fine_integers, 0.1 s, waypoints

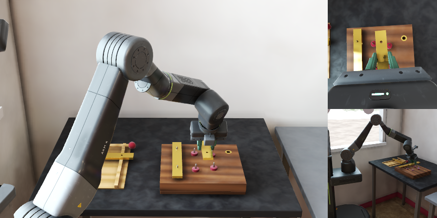R 665 -265 909, 49 13 -86, 25 -97 0, 31. Camera -633 -439 1644, 88 21 -42, 23 -97 -1
66524,-26540,90919,-29407,-3790,-8035,3121

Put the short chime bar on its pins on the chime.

66953,-29029,89525,-29543,-3199,-8041,45
